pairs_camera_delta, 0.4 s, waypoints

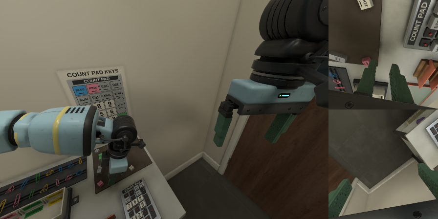R 174 61 235, 0 87 49, -100 4 -8, 110. L -190 245 394, -34 89 31, 42 44 -79, 23. Base. Camera 472, 0 -87 -49

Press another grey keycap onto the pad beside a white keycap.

R: position x=+0 y=+0 z=+0 | L: position x=-87 y=-14 z=+58 rotation rx=+0.3 ry=+6.8 rz=+3.9 | base forward=+0 left=+0 turn_left=+0.0
